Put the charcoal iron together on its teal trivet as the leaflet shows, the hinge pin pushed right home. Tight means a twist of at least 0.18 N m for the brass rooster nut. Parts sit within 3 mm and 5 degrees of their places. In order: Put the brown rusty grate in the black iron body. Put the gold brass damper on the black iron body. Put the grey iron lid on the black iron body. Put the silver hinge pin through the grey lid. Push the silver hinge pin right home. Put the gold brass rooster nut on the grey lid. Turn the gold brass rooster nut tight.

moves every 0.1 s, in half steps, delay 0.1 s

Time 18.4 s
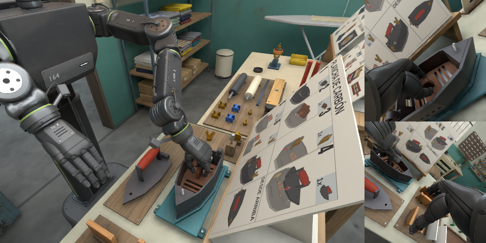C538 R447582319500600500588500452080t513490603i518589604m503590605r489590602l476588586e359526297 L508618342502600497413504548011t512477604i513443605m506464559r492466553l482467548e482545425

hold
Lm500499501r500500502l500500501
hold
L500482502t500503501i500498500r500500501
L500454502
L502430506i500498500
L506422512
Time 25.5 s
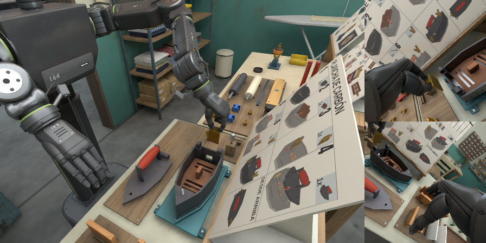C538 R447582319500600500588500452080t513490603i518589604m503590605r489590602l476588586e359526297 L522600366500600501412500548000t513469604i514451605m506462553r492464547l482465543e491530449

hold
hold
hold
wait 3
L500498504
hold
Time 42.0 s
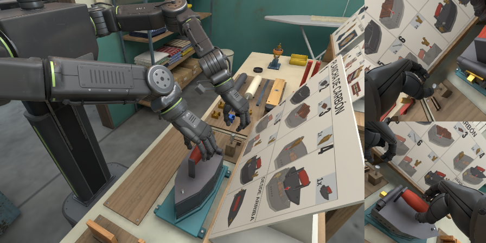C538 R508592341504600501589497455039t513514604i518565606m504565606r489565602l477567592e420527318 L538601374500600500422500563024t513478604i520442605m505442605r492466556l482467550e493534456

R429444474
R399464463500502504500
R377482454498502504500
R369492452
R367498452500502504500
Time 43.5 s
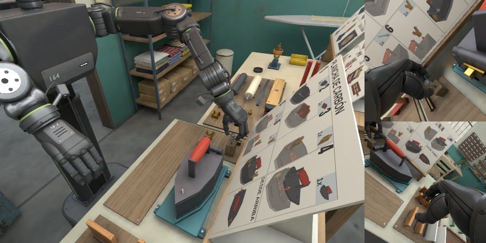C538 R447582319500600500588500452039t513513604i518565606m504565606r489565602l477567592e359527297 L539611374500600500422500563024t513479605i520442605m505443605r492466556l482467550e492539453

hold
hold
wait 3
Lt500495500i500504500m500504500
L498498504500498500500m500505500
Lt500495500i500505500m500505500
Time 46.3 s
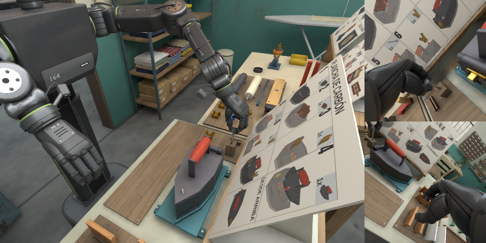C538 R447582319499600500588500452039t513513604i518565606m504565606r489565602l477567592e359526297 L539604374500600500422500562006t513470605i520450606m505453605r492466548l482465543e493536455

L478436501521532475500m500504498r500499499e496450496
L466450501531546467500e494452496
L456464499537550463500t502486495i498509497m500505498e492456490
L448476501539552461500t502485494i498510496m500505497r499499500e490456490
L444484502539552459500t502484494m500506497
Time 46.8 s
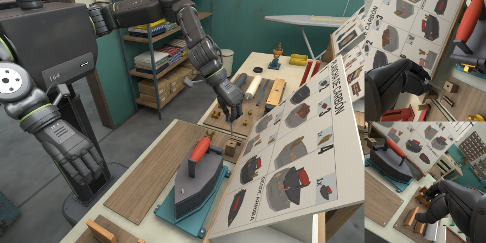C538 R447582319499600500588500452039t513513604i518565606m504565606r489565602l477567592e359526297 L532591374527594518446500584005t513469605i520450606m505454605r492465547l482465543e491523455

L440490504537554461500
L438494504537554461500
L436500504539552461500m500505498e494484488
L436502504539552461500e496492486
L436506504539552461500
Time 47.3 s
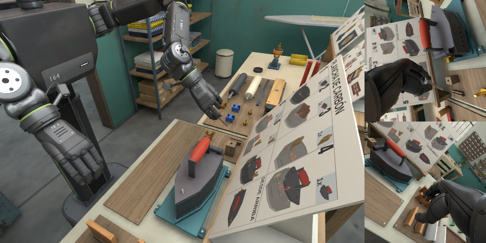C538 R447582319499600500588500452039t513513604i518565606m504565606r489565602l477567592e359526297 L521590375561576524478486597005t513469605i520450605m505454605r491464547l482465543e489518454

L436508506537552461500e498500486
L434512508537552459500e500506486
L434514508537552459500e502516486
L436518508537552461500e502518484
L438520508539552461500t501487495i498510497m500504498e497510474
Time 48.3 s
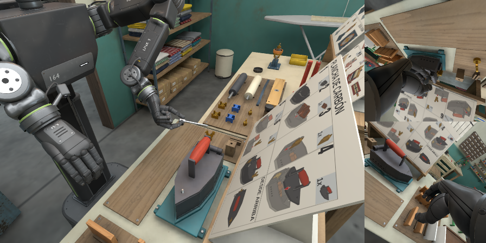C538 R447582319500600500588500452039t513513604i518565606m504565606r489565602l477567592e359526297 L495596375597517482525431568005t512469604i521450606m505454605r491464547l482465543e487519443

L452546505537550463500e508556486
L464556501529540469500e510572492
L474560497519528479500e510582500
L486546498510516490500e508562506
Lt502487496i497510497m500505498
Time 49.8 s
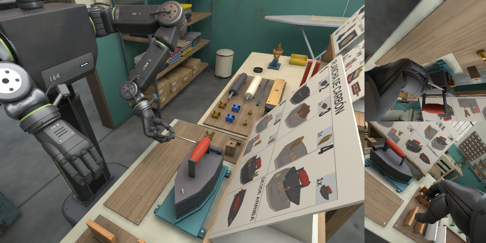C538 R447582319500600500588500452039t513513604i518565606m504565606r489565602l477567592e359526297 L488608374587503451525412539005t512469604i521450606m505453605r491464547l482465543e490537444

L512498496500502500500e505514518
L512498496e505516518
L512498496e505514518
L512498496e502516514
L510498496e502516514
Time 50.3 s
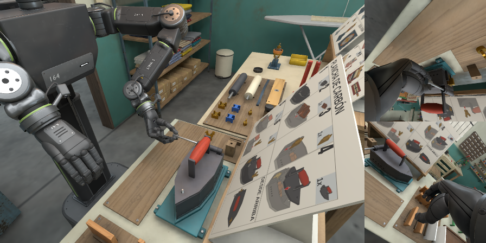C538 R447582319500600500588500452039t513513604i518565606m504565606r489565602l477567592e359526297 L490608372586503450526411539005t512469604i521450606m505453605r491464547l482465543e491539448

L510498496e502514512
Le502508510
hold
hold
Lt503490497i497510497
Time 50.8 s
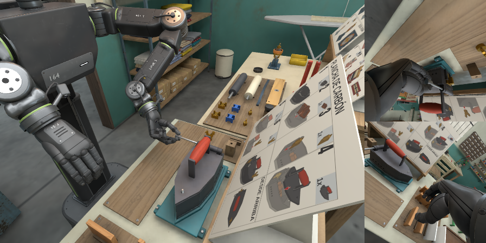C538 R447582319500600500588500452039t513513604i518565606m504565606r489565602l477567592e359526297 L492608371586503450526412539005t512469604i521450606m505453605r491464547l482465543e492542450

hold
hold
hold
L500500502
hold
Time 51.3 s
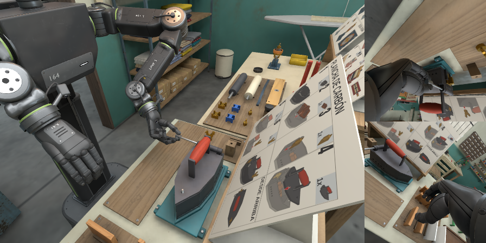C538 R447582319499600500588500452039t513513604i518565606m504565606r489565602l477567592e359526297 L492608371586503450526412539005t514470605i520449606m505454605r491464547l482465543e492542451

hold
L500500504t500489496m500501499
hold
hold
hold
L514498494
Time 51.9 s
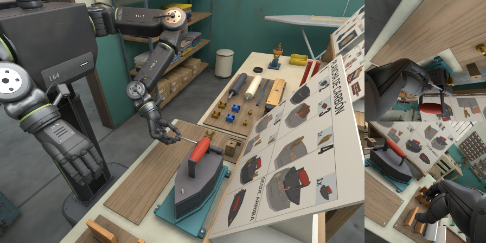C538 R447582319500600500588500452039t513513604i518565606m504565606r489565602l477567592e359526297 L492608371586503450525412539005t513470605i520449606m505454605r491464547l482465543e492542451

L528498485
L537498479
L541498479
L539498479
L538498483t501488496i498511496m500503499
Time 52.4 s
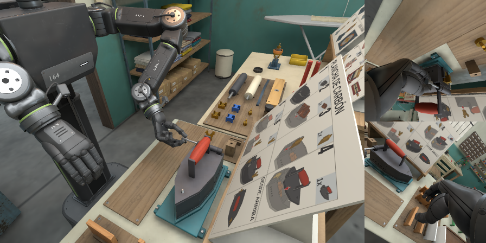C538 R447582319499600500588500452039t513513604i518565606m504565606r489565602l477567592e359526297 L499608367586503450525411539005t513470604i520449606m505454605r491464547l482465543e492541450

L524498489t501487496
Li498512496
L502498500
hold
hold
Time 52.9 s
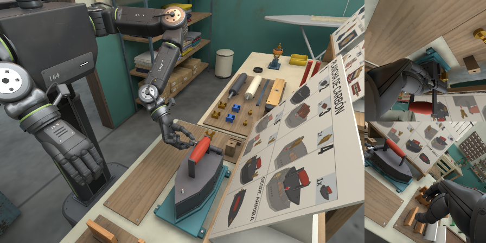C538 R447582319500600500588500452039t513513604i518565606m504565606r489565602l477567592e359526297 L503608365586503450525411539005t513469605i520450606m505454605r491464547l482465543e492541450

L498498504t500490497i498508497m500502499
Lt500497499i499503499m500501500
Lt500501500i500499500m500499500
L498498502t500501500i500499500m500498500
Lt500502500i500498500m500498500
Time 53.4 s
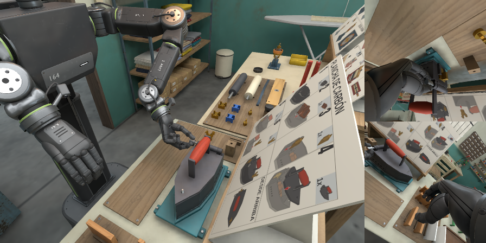C538 R447582319500600500588500452039t513513604i518565606m504565606r489565602l477567592e359526297 L503608365586503450525411539007t513471605i520449606m505453605r491464547l482465543e492541450

Lt500502500i500498500m500497500
Lt500505500i500495500m500494500r500501501l500500501
L496498504t500506500i500495499m500492500r500501504l501502502
L490498506i499497499r500501503l500502504
L484500510i500500499r500501506l500501503
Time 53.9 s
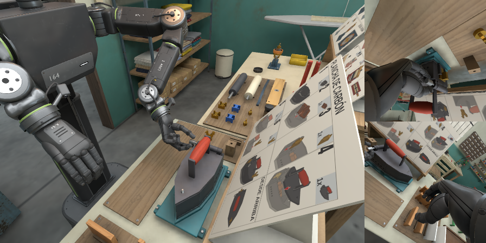C538 R447582319500600500588500452039t513513604i518565606m504565606r489565602l477567592e359526297 L503608365586503450525411539018t513475605i520444606m505447605r491465549l482466544e492541450

L480506511l500500502
L480512507l501500501
L484520500r500500502l501500501
L490524494l500500501
L498518492l500500501
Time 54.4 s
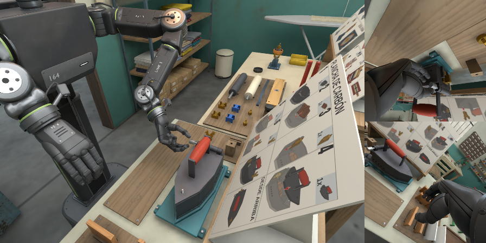C538 R447582319500600500588500452039t513513604i518565606m504565606r489565602l477567592e359526297 L499610366586503450525411539022t513478605i520443605m505443605r491466555l482467547e492543449

L506508492l500500501
L510502496l501500501
L510500498t500499499l500500501
L508498498l500500501
L508498496l500500501
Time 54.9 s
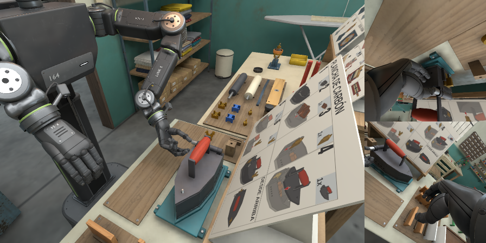C538 R447582319500600500588500452039t513513604i518565606m504565606r489565602l477567592e359526297 L500612364586503450525411539023t512479605i520443605m505443605r491466555l482467549e491545448

hold
Lt501497500
hold
Lt501496500
hold
L502498502500500502500t501495499
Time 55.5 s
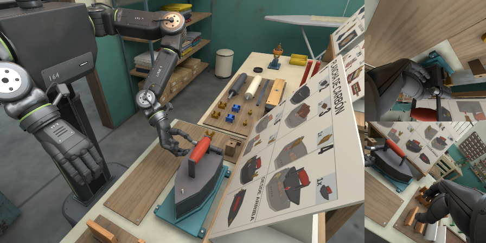C538 R447582319500600500588500452039t513513604i518565606m504565606r489565602l477567592e359526297 L501612364586502450525412539024t512480605i520443605m505443605r491466555l482467550e491545447

L488492512498494510500e502488504
L477486523497486522500t501495499
L481482533493474540500t500498500
L499480538490462556500t500501500
L519482543488454566500t500502501
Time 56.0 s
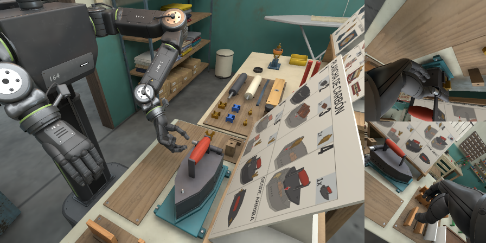C538 R447582319500600500588500452039t513513604i518565606m504565606r489565602l477567592e359526297 L499610368590520462537420547020t513476604i520443605m505443605r491466555l482467550e492542452

L533484545486450570500
L543488545486450572500
L547490545486452572500t500501500
L549490547486452572500
L551492547488452570500
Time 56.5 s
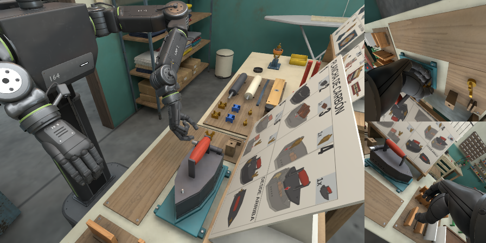C538 R447582319500600500588500452039t513513604i518565606m504565606r489565602l477567592e359526297 L508610379575565490551451571022t513478605i520443605m505443605r491466555l482467550e493537466

L555496546486450570500
L555500544486450570500
L555504542486450572500
L551510541486452572500
L545520537486452570500
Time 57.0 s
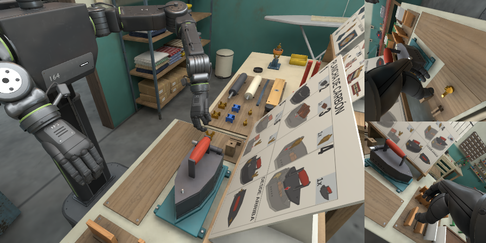C538 R447582319500600500588500452039t513513604i518565606m504565606r489565602l477567592e359526297 L518611388536593503540482590022t513478605i520443605m505443605r491466555l482467550e493539473

L537528531486456566500
L523522519491470546500
L508512510495484522500
hold
hold
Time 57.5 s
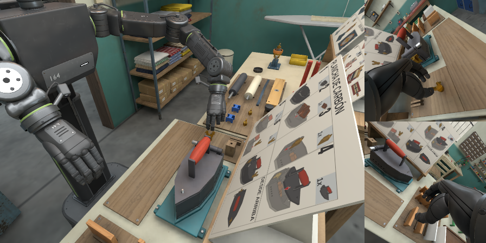C538 R447582319499600500588500452039t513513604i518565606m504565606r489565602l477567592e359526297 L523615393499600500520500598022t513478605i520443605m505443605r491466555l482467550e492549475

hold
L498524500t500498500i499502500m500502500
L496548498500502498500t500495499i499501500m500502499e501522478
L496564498t500498500i500501500m500502500
L498560500t500496499i500501500m500502500
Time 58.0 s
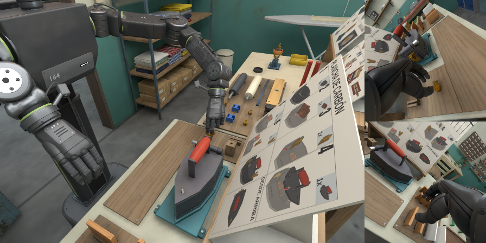C538 R447582319499600500588500452039t513513604i518565606m504565606r489565602l477567592e359526297 L523621393500600500520500598018t513475604i520445605m505445605r491466555l482467550e492551474

L498540502t500492498i500504499m500504499r500500498l501500499
L498518502t500499500i500501500m500501500r501500500l501500500
Lt500503501m500499501
Lm500498501r500500501l500500501
hold
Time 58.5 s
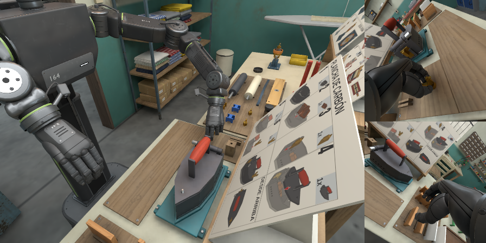C538 R447582319500600500588500452039t513513604i518565606m504565606r489565602l477567592e359526297 L523627393500600500520500598015t513474604i520446605m505446605r492466555l482467550e491555472

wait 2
L498498500t500495500i500504500m500505500
L498498500500498500500
L498500500t500495500i500504500m500505500
Lt500495500i500504500m500506500
Li500504500m500505500
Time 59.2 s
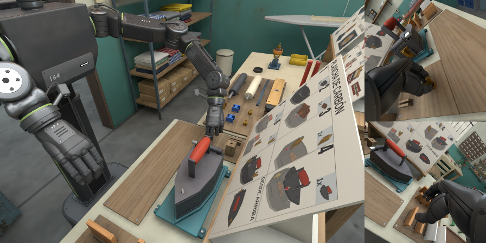C538 R447582319499600500588500452039t513513604i518565606m504565606r489565602l477567592e359526297 L523627392500600500519500598007t513470605i520450605m505451606r492466556l482467550e491555472

Lt500495500i500505500m500506500
Lt500500499i500505500m500500499
Lt500497499i500501500m500502499
L498500502t500491497i499502499m500504498r500500499l500500499
Lt501485495i498503498m500507497r500500497l500500498
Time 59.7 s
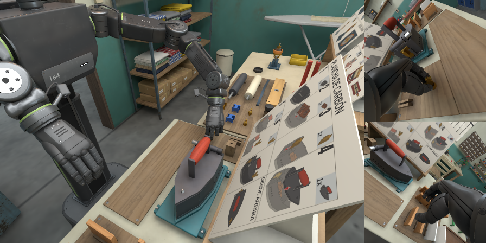C538 R447582319499600500588500452039t513513604i518565606m504565606r489565602l477567592e359526297 L522628392500600500519500598003t513469605i520454606m505454606r492466555l482467550e491555472

Lt501484494i498505497m499508496l501500498
Li499506497l501500498
Lt501486495r500500498l501499498
L498494500r500500498
L498466500498496500500
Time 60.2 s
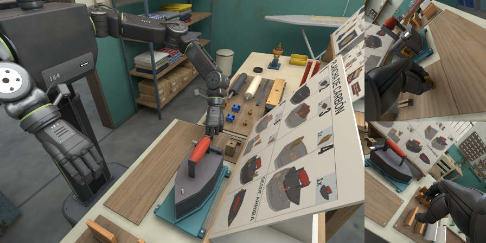C538 R447582319499600500588500452039t513513604i518565606m504565606r489565602l477567592e359526297 L522628392500600500519500598001t513468604i520453605m505454606r492466552l483467547e491555472

L496434496498492500500r500500498l500500498
L492400484500484500500e508436514
L485382468500476502500e508422506
L479376451500468502500r500499498l500500498e508414492
L474380435500462500500e503410474
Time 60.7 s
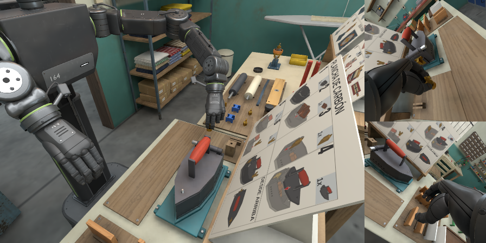C538 R447582319499600500588500452039t513513604i518565606m504565606r489565602l477567592e359527297 L521607387500600500505500600001t513468604i520453605m505454606r492466549l482466544e493542474

L468388421500460500500e501406450
L463398409500458500500
L461406401498456500500r499499499l500499500
L457416393498452500500
L455430387498450500500e469424387
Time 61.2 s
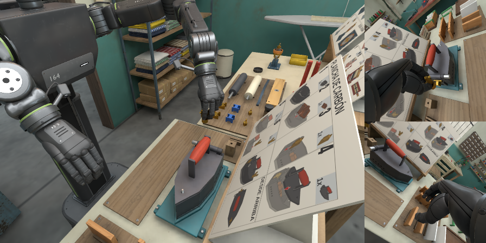C538 R447582319499600500588500452039t513513604i518565606m504565606r489565602l477567592e359526297 L513585367500600500473500596001t513468604i520453605m505454606r491465548l482466543e491521460

L453442381498448500500e456432373
L450458377500446500500e454466367
L450472373500444500500e448496361
L450498373498444498500
L452526377498444498500e432552354
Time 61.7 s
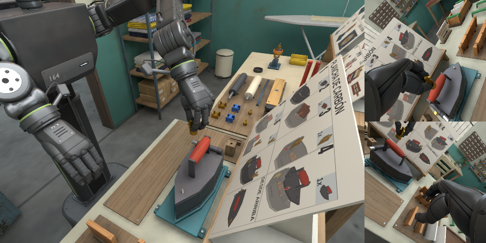C538 R447582319499600500588500452039t513513604i518565606m504565606r489565602l477567592e359526297 L504576342500600501440499580001t513468604i520453605m505454606r491464548l482465543e483513437

L457562395498446498500e436590370
L466590417498452500500e441620390
L477604449498462500500e452620425
L487600474498474498500e465604451
L494568494498484498500e477566473
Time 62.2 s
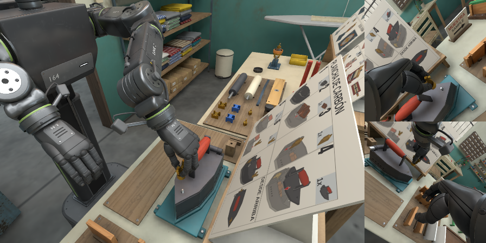C538 R447582319499600500588500452039t513513604i518565606m504565606r489565602l477567592e359526297 L496592321500600500416500554001t513468604i520453605m505454606r491464548l482465543e470531410

L496534502e490534488
Le494514496
hold
hold
hold
hold
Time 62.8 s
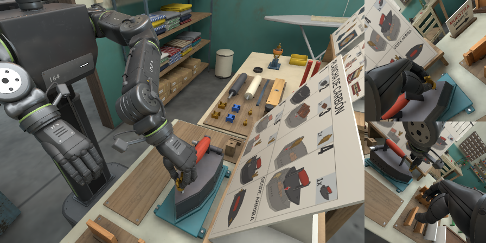C538 R447582319500600500588500452039t513513604i518565606m504565606r489565602l477567592e359527297 L496598320501600500413501549001t513468604i520453605m505454606r491464548l482465543e467539407

L500500506
hold
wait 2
L500502506502500500500
L502506506
L502510506502500500500e496524498
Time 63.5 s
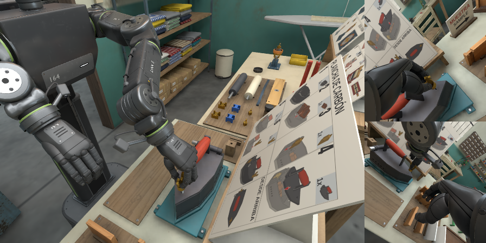C538 R447582319500600500588500452039t513513604i518565606m504565606r489565602l477567592e359527297 L496599321501600500413500549001t513468604i520453605m505454606r491464548l482465543e467540407

L502512506502500498500
L500512506
L500514506
L498514504e496524500
L498512504
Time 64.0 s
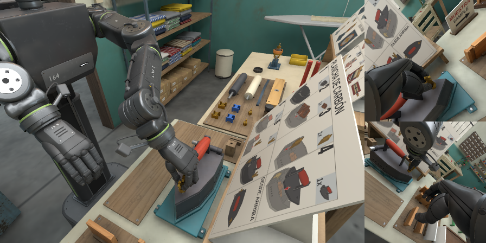C538 R447582319499600500588500452039t513513604i518565606m504565606r489565602l477567592e359526297 L497602321501600501413500549001t513468604i520453605m505454606r491464548l482465543e467543407

L498508504
hold
Lt499487495i498508497r500499499l500499499
hold
hold
L498498504t500494498i499504499m500504498
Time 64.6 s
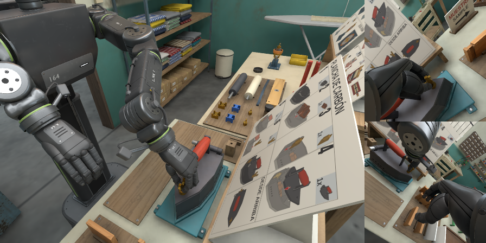C538 R447582319500600500588500452039t513513604i518565606m504565606r489565602l477567592e359526297 L497604321502600501413501549002t513468604i520453605m505454606r491464547l481464542e467546408

Lt501500500i501500500m500501500r500501500l500501501
Lt500501500i500499500m500499500
Lt500501500i500498500m500498500
L498498504t500502500i500498500m500498500
Lt500503500i500497500m500497500
Lt500505500i500495500m500493500r500501502l501500501
Li500497500r500501505l501502503
Lt499503500m500497500r500501504l501501504
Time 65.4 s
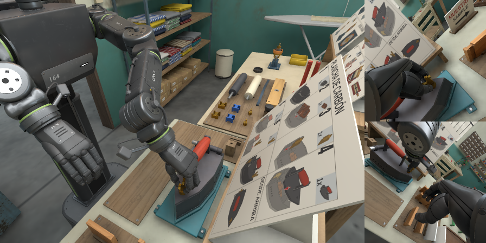C538 R447582319500600500588500452039t513513604i518565606m504565606r489565602l477567592e359526297 L497604321501600501413501549013t513473605i520447605m505448606r491465548l482466544e467546407

L498496504
Lr500500502l500500501
Ll500500501
Lr500500502l500500501
L498498502r500500502l500500501
Ll500500501
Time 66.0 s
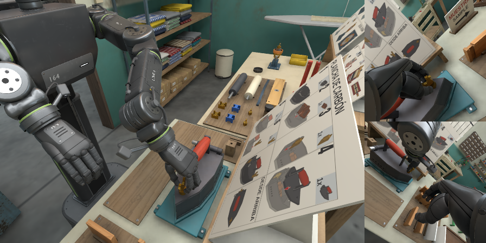C538 R447582319500600500588500452039t513513604i518565606m504565606r489565602l477567592e359526297 L497604321501600501413501549016t512475605i520447605m505446606r491466553l482467548e467546408

Lr500500502l500500501
Ri500501500m500499499 Ll501500501
Rt500494501i499507501m500491496r500495498l500499500
Rt500486501i497515500m500479483r501481489l502486497 Ll501500501
Rt500480499i496519498m501474467r502471473l505470485
Rt500482498i496516497m502483467r502476461l505468467
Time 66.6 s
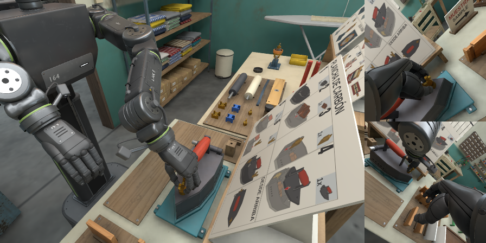C538 R447582319500600500588500452044t512507605i516573607m503554599r490558599l478563592e359526297 L497604321501600501413501549016t512475605i520447605m505446606r491466555l482467549e467546407

Rm501493478r501487469l502481465
Ri499504499m500499490r501497484l501495475
Rm500499495l501500491
Rm500500497r500500498l501500497
Rt500505502i500489502r500501496l500501498 L498480504e500506500
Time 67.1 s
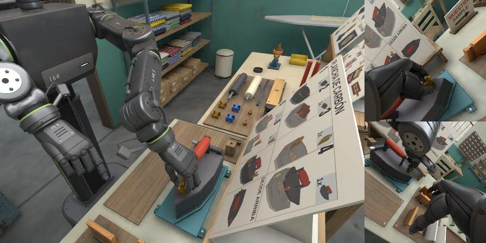C538 R447582319500600500588500452061t512489603i513589604m505537564r492533559l482532552e359526297 L497604321501600501413501549016t512475605i520447605m505446606r491466556l482467550e467546407

Rt500511502i500483502 L498450504e506496506
Rt500512501i500485501 L500426516
Rt500510500i500489500 L503416538
Ri500496500e502498500 L506420568e562446566
Rt500504499i500496500 L507434600e573428594
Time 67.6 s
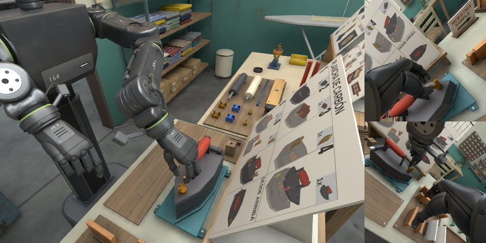C538 R447582319500600500588500452040t512501606i513571605m505537563r492534556l482533550e359526297 L497593323502600501413501549016t512475605i520447605m505446606r491466556l482467550e471542411

R520502507498498498500t500503499i500497500 L510454624500500502500e571420612
R554508514498496496500t500505500i500500499 L510470638e561422620
R593512521496494492500i500493499m500500499r500500499l500500499 L510480642e545422621
R619512529496490488500t500498499i500499500r499500500 L510486642502500504500e534430621
R631514532494486484500t500502499r499500500 L510492642e528454625
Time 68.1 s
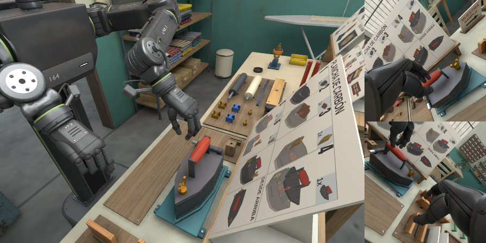C538 R455583320501600499589498454031t513508605i513567605m505537563r492534555l482533550e368524297 L499583348502600500413502550016t512475605i520447605m505446606r491466556l482467550e486526435

R635518532493484482500t500503500r500500501 L508494644e522474629
R621532531493484480500t500502500i500499500 L508496644e516490634
R597550525493486482500t501510500i501490499m500500499r500500499 L508498642e506494634
R563552518496490484500t500502500i500501500m500500501r500500499 L508502636e498502630
R530534509498494490500l500500501 L506502624e490506622
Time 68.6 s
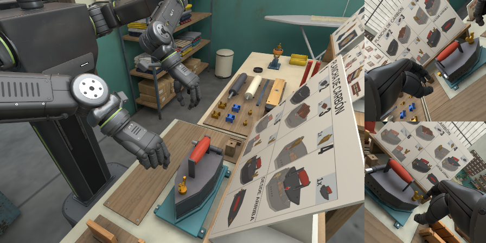C538 R483590326512599495592487464026t513511605i513563605m505537562r492534556l482533550e393525302 L501581379502600500413501550016t512475605i520447605m505446606r491466556l482467550e491519465

Rm500500501 L503502594
Rr500500501 L500502554502500502500
L499502522
hold
hold
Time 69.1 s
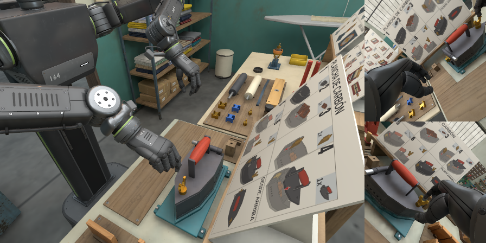C538 R487594328517598495593482467027t513512605i513567605m505537563r492534556l482533550e396528302 L502582397501600500413501550016t512475605i520447605m505446606r491466556l482467550e489520483

hold
hold
hold
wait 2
R496512498500498500500
R494526496498496500500
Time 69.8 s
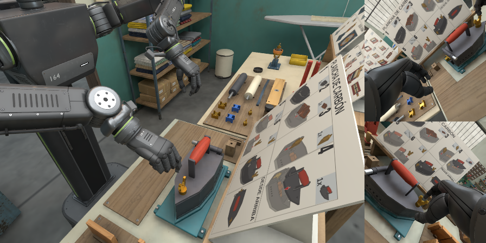C538 R487594327517598495593482467027t513512605i513567605m505537563r492534556l482533551e396528302 L502582397500600501413500550016t512475605i520447605m505446606r491466556l482467550e489520483

R496534496
R500534500
R512524504
R522516505
R532506497
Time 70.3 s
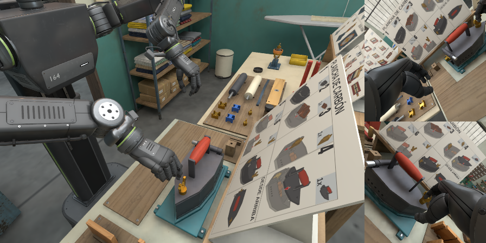C538 R488601327517598494593482469027t513512605i513567605m505537563r492534556l482533551e397532302 L502582397500600501413500550016t512475605i520447605m505446606r491466556l482467550e489520483

R534502485
R523500467 L498500500
R509500458
R485498458i499503500
R465498467i499503500
